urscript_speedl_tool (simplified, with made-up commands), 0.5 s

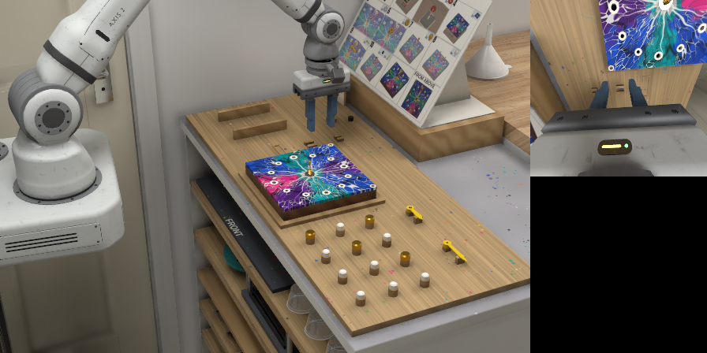R 100 858 1684, -1 100 -1, -92 -1 -39, 36. Base. Camera 952, -1 51 86, 100 2 0

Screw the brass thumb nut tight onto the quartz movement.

speedl(in_tool([-0.215, -0.149, 0.016, 0.00, 0.00, 0.00]), a=5)
rq_move(172)
set_base([0.000, 0.000, 0.000])
